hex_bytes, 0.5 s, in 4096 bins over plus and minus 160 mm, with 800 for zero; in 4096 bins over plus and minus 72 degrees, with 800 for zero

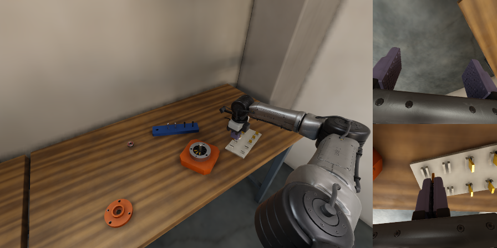R 234 585 607, 1 100 1, 68 -1 73, 3. L -366 359 -72, 0 100 0, 26 0 97, 94. Base. Head -75 40. Camera 1517, 0 65 76, 100 0 0

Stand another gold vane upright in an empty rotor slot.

9372C266980780095AFFF800800800800800800000800800800800800
